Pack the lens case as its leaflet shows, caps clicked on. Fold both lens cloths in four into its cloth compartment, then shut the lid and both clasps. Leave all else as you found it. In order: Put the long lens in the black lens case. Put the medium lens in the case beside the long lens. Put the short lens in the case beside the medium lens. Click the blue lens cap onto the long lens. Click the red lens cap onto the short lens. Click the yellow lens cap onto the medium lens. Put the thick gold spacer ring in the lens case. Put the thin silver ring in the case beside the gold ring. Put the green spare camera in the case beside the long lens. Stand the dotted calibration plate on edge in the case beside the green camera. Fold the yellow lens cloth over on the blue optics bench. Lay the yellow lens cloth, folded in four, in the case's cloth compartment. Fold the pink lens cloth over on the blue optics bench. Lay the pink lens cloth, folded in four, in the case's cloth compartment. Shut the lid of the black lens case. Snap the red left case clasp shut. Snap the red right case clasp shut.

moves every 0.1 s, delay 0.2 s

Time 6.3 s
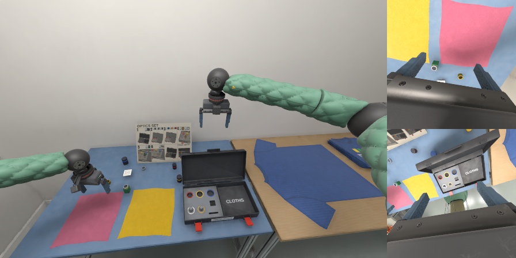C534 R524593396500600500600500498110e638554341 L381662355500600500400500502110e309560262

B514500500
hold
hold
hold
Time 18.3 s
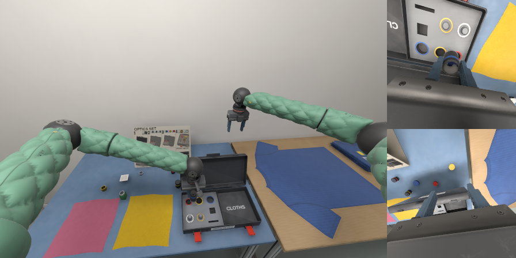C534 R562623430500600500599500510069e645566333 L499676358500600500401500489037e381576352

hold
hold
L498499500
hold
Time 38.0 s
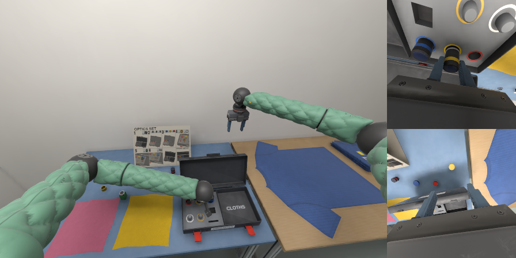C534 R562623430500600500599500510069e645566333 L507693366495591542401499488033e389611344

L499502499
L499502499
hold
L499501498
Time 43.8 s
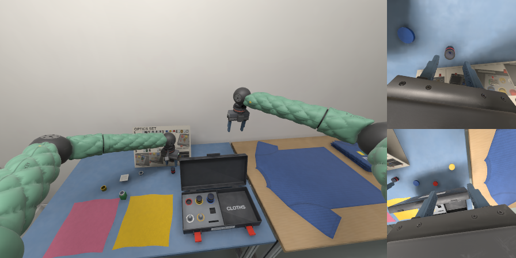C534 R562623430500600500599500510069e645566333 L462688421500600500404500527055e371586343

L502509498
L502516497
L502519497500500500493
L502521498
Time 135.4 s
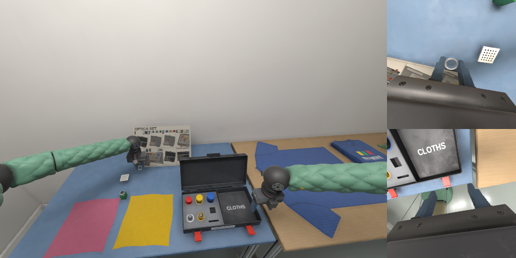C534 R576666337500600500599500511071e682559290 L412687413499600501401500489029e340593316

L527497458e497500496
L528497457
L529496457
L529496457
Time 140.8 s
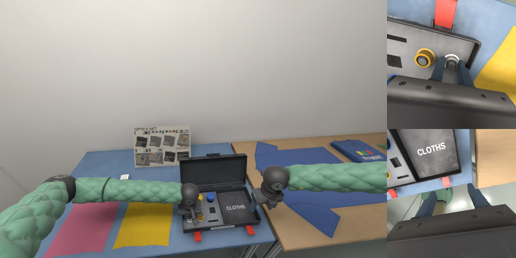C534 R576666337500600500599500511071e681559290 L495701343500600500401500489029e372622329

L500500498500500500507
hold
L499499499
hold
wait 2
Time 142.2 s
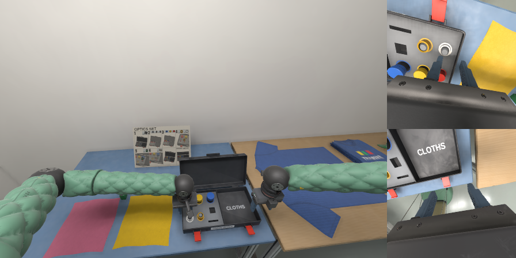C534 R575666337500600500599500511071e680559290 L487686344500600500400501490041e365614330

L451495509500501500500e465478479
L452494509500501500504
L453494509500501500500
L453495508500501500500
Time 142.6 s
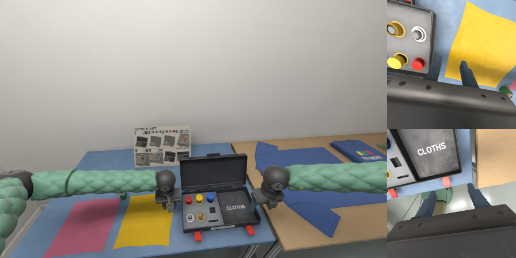C534 R576666337500600500599500511071e681559290 L468684348501600500400501492045e349606320

L451495509500501501500
L451495510500501501504e474480476
L452496511500501500500e477480477
L453498514
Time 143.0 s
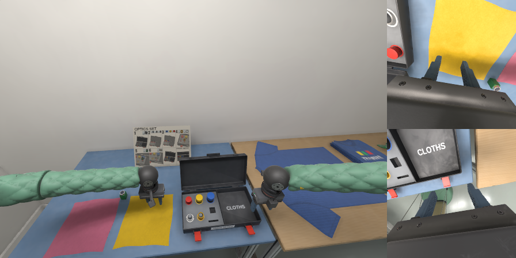C534 R576666337500600500599500511071e681559290 L448682352500600500400500493049e335598309

L454500517
L455502518
L454502519
L456502519500500500503
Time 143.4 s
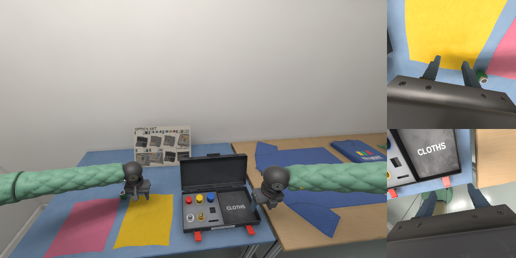C534 R576666337500600500599500511071e682559290 L430682359501600500400501494049e326590298

L456502519e493491490
L455502520500500500505e493490491
L455502520e494492492
L458503518e496495494
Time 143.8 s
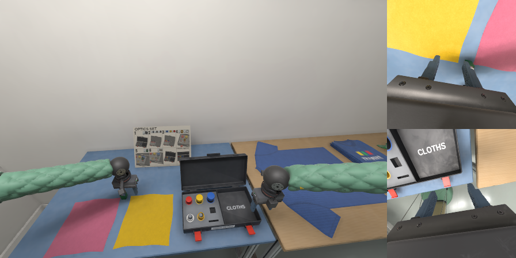C534 R576666337500600500599500511071e682559290 L411684367501600500400501494054e321586290

L467502514
L479500509
L491499503
hold
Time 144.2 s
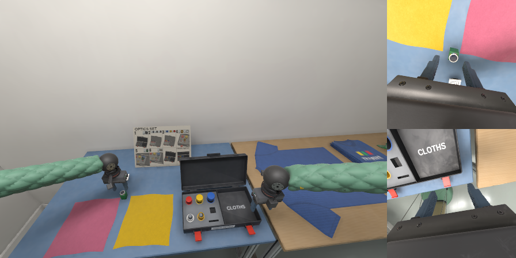C534 R576666337500600500599500511071e682559290 L396685374501600500400501494054e318582286

hold
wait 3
L502498499
hold
hold
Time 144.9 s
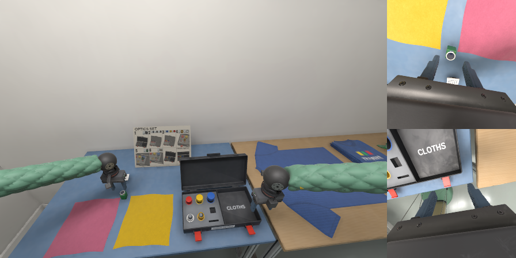C534 R576666337500600500599500511071e682559290 L394685375501600500400501494054e318582285

hold
L500503500501501501497
L500508501501501501494
L501514501
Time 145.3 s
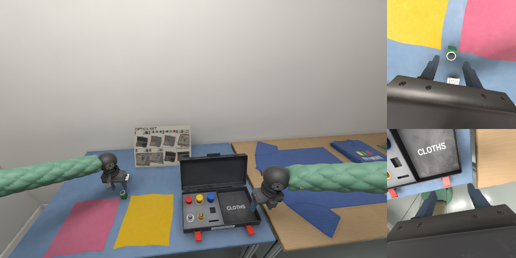C534 R576666337500600500599500511071e682559290 L395685375501600500400501494054e318582285

L501518502500501500500
L501521501
L500521500500500500497
L500520499
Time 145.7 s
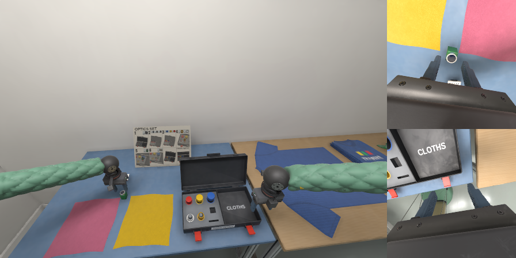C534 R576666337500600500599500511071e682559290 L395692376500600500400500496048e319584287

L501520499
L501515499
L500509499
L500503499
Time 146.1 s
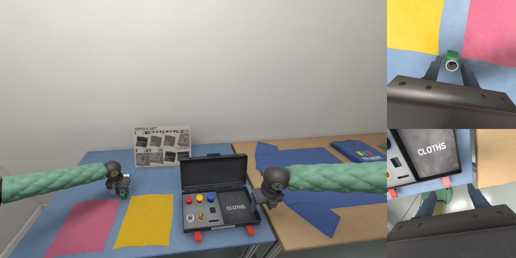C534 R576666337500600500599500511071e682559290 L395700376500600500400500495045e321588289

hold
hold
L500498499500500501471
hold
hold
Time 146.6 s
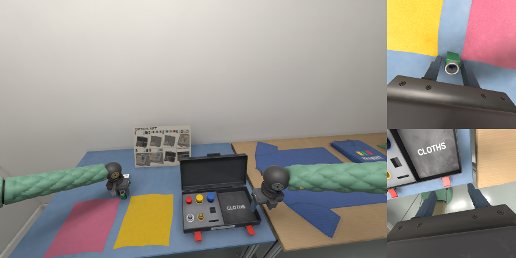C534 R576666337500600500599500511071e682559290 L395702376500600500400500495045e322590289

hold
hold
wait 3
L501489499e501495505
L502477498
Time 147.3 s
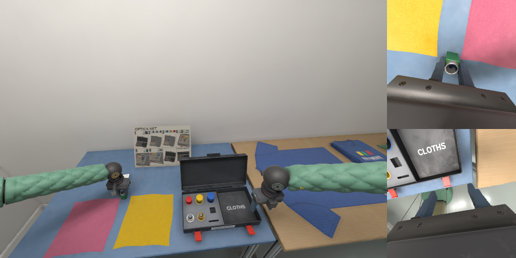C534 R576666337500600500599500511071e682559290 L395702376499600500400499495028e322590289

L503462498
L507455496
L520458494
L533470490
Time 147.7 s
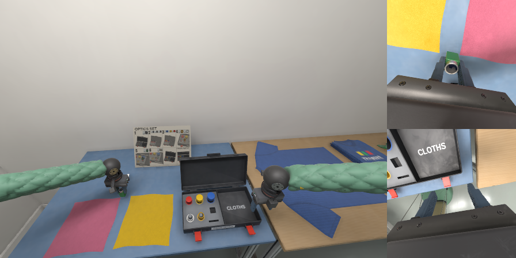C534 R576666337500600500599500511071e682559290 L396692375499600501400499495028e320586288

L544483488e512506521
L548491488500499500500e515509525
L550496488e517512527
L550497486500499499500e519514527
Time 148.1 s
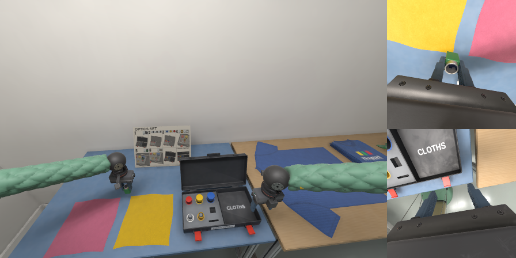C533 R576666337500600500599500511071e682559291 L409682372499600500400499495028e321584291

L550496486e520513528
L549496486500499500500
L549496486500499500500
L548497486500499500500
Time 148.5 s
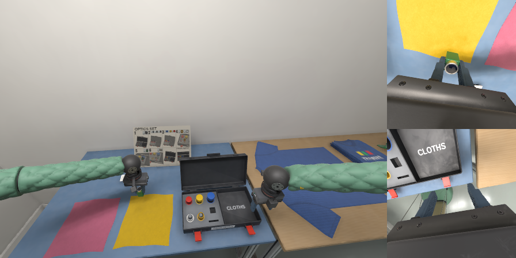C534 R576666337500600500599500511071e682559290 L430681367500600501400500494028e327588300

L549496486
L549496487500499500500e530515531
L549496487e532514531
L549497487500499499500e534515530
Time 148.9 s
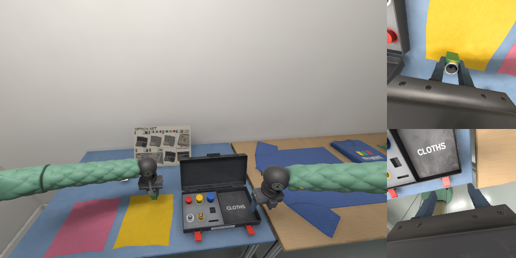C534 R576666337500600500599500511071e681559290 L450680362499600500400499492028e336595310

L549497487
L548497488500499500500
L548498490
L549500492e542516528
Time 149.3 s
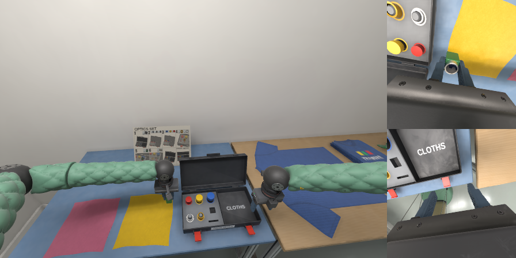C534 R576666337500600500599500511071e681559290 L470679357500600500400500491028e348601322

L550501494e545514528
L550500496e546514526
L550501497e547515523
L549501497e547514521
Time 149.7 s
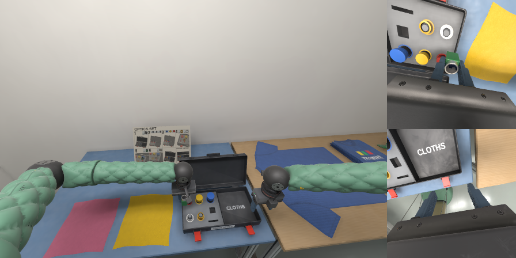C534 R576666337500600500599500511071e681559290 L490679354499600500400499490028e365607333

L550501497e549513520
L548502497e549512517
L545509497e547514513
L539517497e542516508
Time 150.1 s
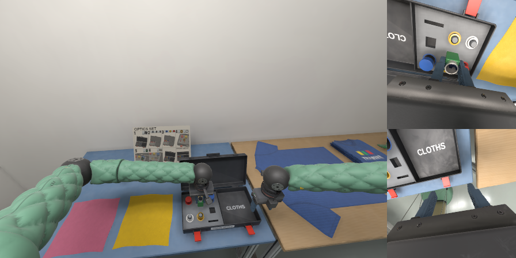C534 R576666337500600500599500511071e681559290 L511680353499600500400499490028e384613342

L527519498e530515503
L514514499e517510500
L503508499e507506499
Le504503500
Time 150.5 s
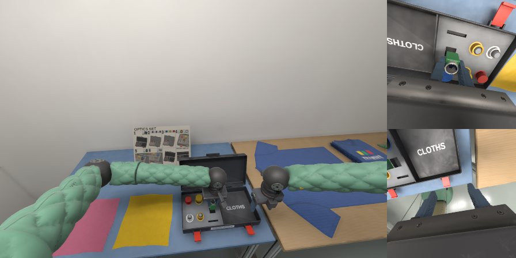C534 R575666337500600500599500511071e680559290 L525687353499600500400499490028e399619345

hold
hold
hold
hold
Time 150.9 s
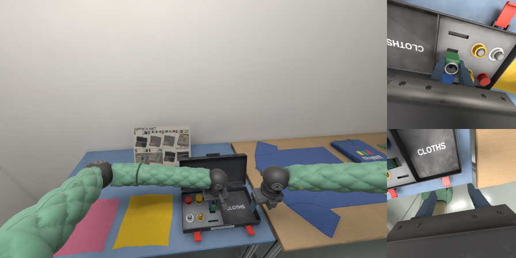C534 R575666337500600500599500511071e680559290 L525689353499600500400499490028e401620345

hold
L497499499
hold
hold
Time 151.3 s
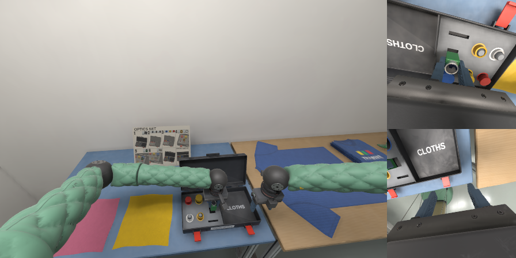C534 R575666337500600500599500511071e680559290 L525689353499600500400499490028e400620345

hold
L500498499
L500499499
L499501499
L499504499
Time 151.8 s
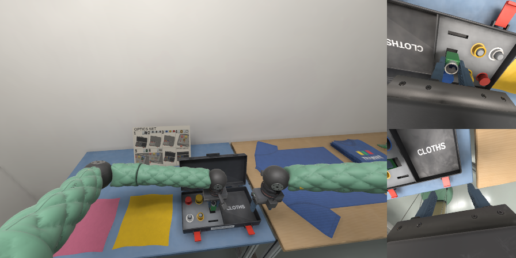C534 R575666337500600500599500511071e680559290 L525689353499600500400499490028e400620345

L499506500
L499506500
L499507499
L500506499
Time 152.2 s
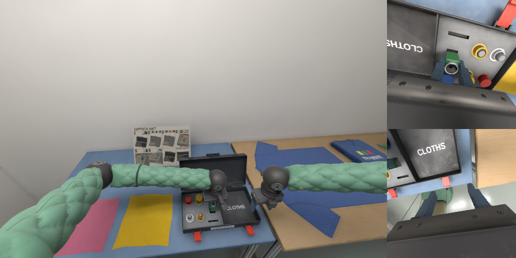C534 R575666337500600500599500511071e680559290 L525691353499600500400499490028e400621345

L500504499
L499501499500499500500
hold
hold
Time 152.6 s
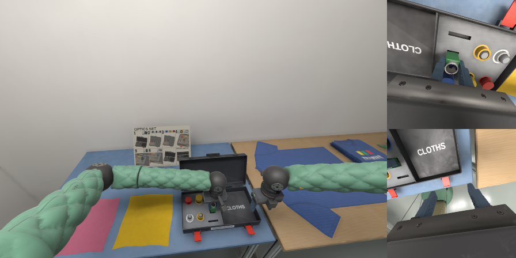C534 R575666337500600500599500511071e680559290 L525694353499600500400499490028e401622344

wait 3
L498500499
L498501499
L499502499
L500502499
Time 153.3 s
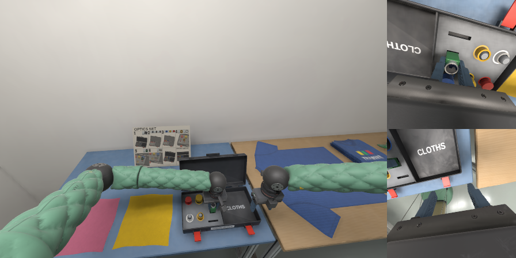C534 R575666337500600500599500511071e680559290 L525694353499600500401499490028e401622344

L499502499
L499502499
hold
hold
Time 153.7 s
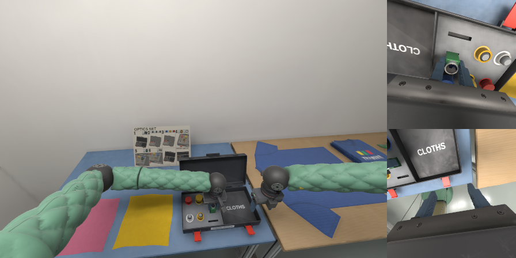C534 R575666337500600500599500511071e680559290 L525696353499600500401499490028e401623343

hold
L499499499
L499501499
L499504499
L499505499
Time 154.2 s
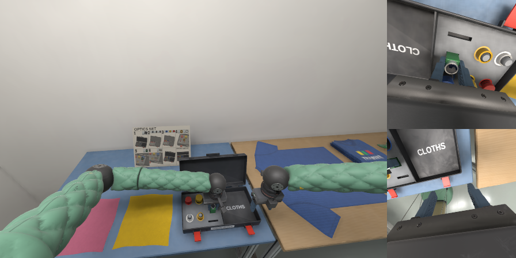C534 R575666337500600500599500511071e680559290 L525697353499600500401499490028e401623343

L499505499e504500501
L499505499
L499503499
L499502499
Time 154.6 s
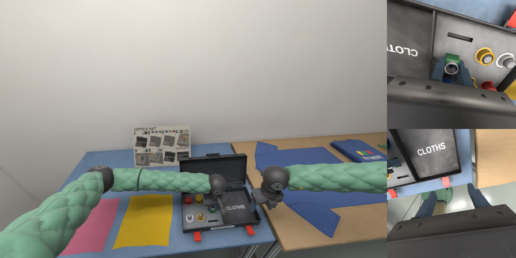C534 R575666337500600500599500511071e680559290 L525699353499600500401499490028e401624343

hold
hold
hold
L499499499500500500510
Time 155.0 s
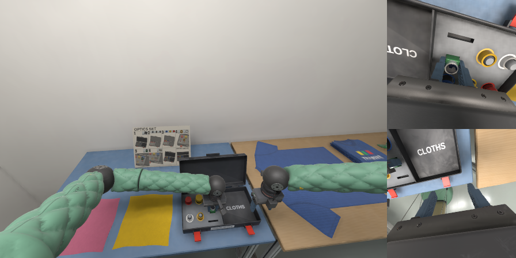C534 R575666337500600500599500511071e680559290 L525701353499600500401499490028e401625343

L499499499500500500507
hold
hold
hold
hold
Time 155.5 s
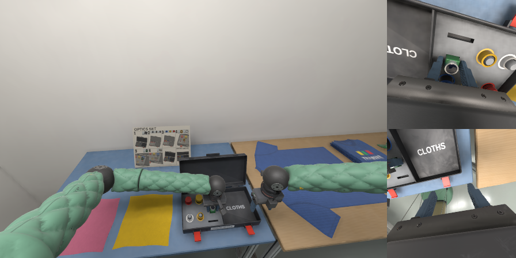C534 R575666337500600500599500511071e680559290 L525701353499600500401499490035e401625343

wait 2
L499489499
L498477499500501500505
L495464500501501500500
L489459500501502500507e490480508
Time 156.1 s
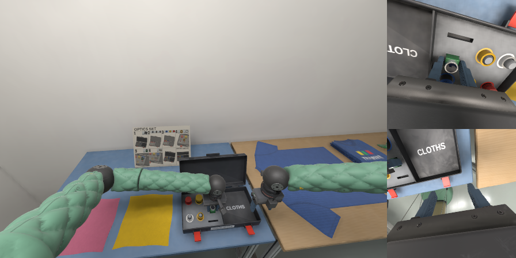C534 R575666337500600500599500511071e680559290 L525698353499600500401499490035e401624343

L474466502502505499500e476477504
L460478505504509499500
L452489505505511499500
L450491506505511499505
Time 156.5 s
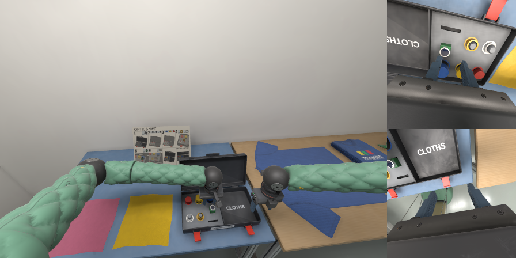C534 R575666337499600500599501511071e680559290 L517684354500600503400500495042e394616345

L451492506505510499500e455481485
L451492506505510499500e456478484
L451492506505510499500
L450493505504511500504
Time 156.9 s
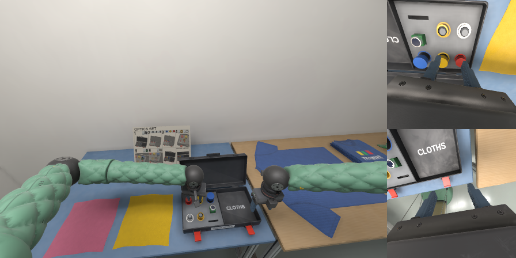C534 R576666337500600500599500511071e681559290 L499681357503599510401502510047e376609339

L450493505504511500500
L451492506505510499500e457479473
L450491506505510499500e458477471
L450492507505510499505e459478468
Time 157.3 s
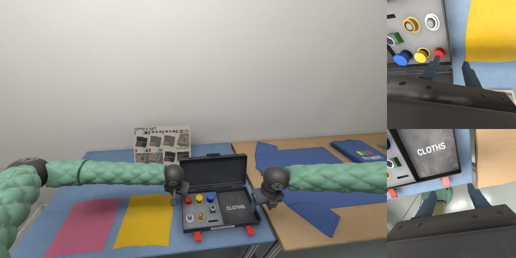C534 R576666337500600500599500511071e681559290 L478678359505599516403501526051e356600330

L451494506505510499500e461480466
L452495507505510499500e463481465
L453496510505511497500e467481464
L453499514505512496500
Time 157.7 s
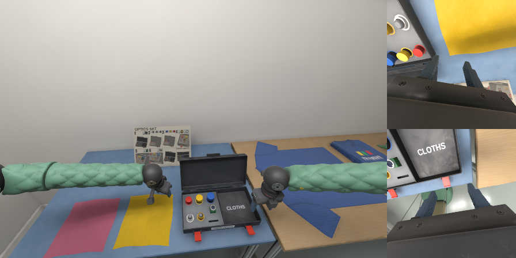C534 R576666337500600500599500511071e681559290 L459676362510597522408500539056e339591316

L453502516505513495500
L455504516505513495504
L455504517505512494500
L455504517505512494505
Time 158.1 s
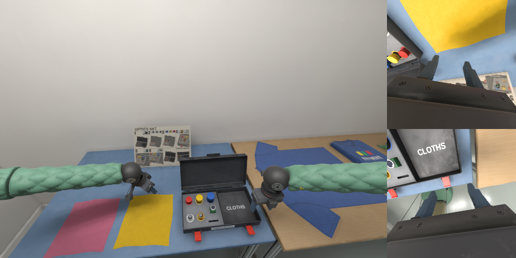C534 R576666337500600500599500511071e682559290 L440676369520595526417502555056e325584299

L456503517505513494500e487488477
L456503517505513495500e488487480
L456503517505512495500e492490485
L456503517505512495503
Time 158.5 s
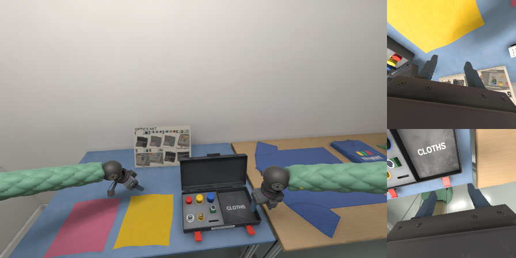C533 R576666337500600500599500511071e682559291 L422678376532591528428504569061e317578286

L457503517505513494500
L457503516505513494500
L455503517505513495500
L457503516505513495503
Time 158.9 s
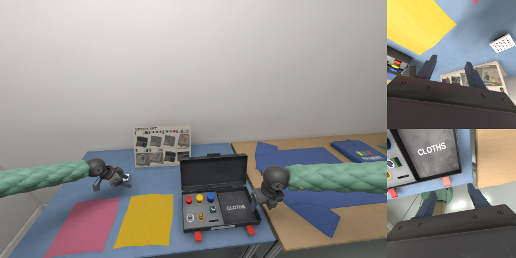C533 R576666337500600500599500511071e682559291 L404680383544586527442505581064e314574278

L456503516506513495500
L457504516506513494500
L460508519505513494500
L467514523504513494500e513521524
